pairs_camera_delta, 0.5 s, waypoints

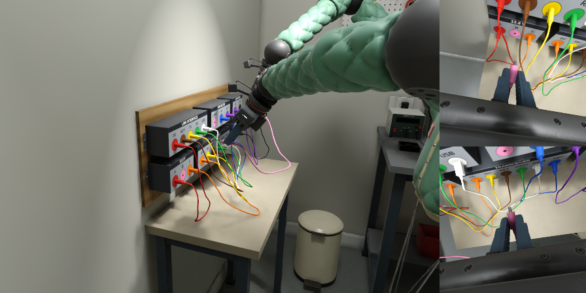R 117 -138 1161, -36 84 40, 33 -28 90, 12. L 29 -20 931, -55 69 47, 39 -28 87, 12. Base. Camera 1321, 1 -95 -30

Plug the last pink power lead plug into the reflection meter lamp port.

R: position x=-72 y=+25 z=+40 rotation rx=-0.1 ry=+2.0 rz=+0.4 grip=-12 | L: position x=-76 y=+94 z=+63 rotation rx=-0.4 ry=-2.0 rz=-0.5 grip=-12 | base forward=+0 left=+0 turn_left=+0.1
